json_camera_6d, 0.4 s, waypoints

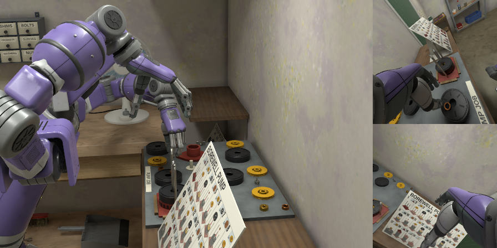R -59 -28 1037, 3 94 33, 99 -6 9, 96, tips 15 -12 123, 21 106 124, 4 106 125, -13 107 122. L -47 89 1527, 2 95 33, -43 -28 86, 31, tips 14 -24 124, 24 -70 125, 6 -70 125, -10 -40 66. Base. Camera 707, -3 -94 -33
{"right": {"position": [-0.059, -0.028, 1.037], "rotation": [-0.102, -0.326, 0.940, 0.994, -0.058, 0.088], "gripper": 0.096, "thumb": [0.015, -0.012, 0.123], "index": [0.021, 0.106, 0.124], "middle": [0.004, 0.106, 0.125], "ring": [-0.013, 0.107, 0.122]}, "left": {"position": [-0.047, 0.089, 1.527], "rotation": [-0.901, 0.160, -0.403, -0.433, -0.285, 0.855], "gripper": 0.031, "thumb": [0.014, -0.024, 0.124], "index": [0.024, -0.070, 0.125], "middle": [0.006, -0.070, 0.125], "ring": [-0.010, -0.040, 0.066]}, "base": [0.000, 0.000, 0.000]}

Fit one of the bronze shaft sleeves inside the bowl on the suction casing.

{"right": {"position": [-0.059, -0.028, 1.037], "rotation": [-0.102, -0.326, 0.940, 0.994, -0.057, 0.088], "gripper": 0.096, "thumb": [0.015, -0.012, 0.123], "index": [0.021, 0.106, 0.124], "middle": [0.004, 0.106, 0.125], "ring": [-0.013, 0.107, 0.122]}, "left": {"position": [-0.046, 0.132, 1.556], "rotation": [-0.914, 0.157, -0.375, -0.406, -0.291, 0.867], "gripper": 0.031, "thumb": [0.015, -0.024, 0.124], "index": [0.024, -0.070, 0.125], "middle": [0.006, -0.070, 0.125], "ring": [-0.010, -0.040, 0.065]}, "base": [0.000, 0.000, 0.000]}
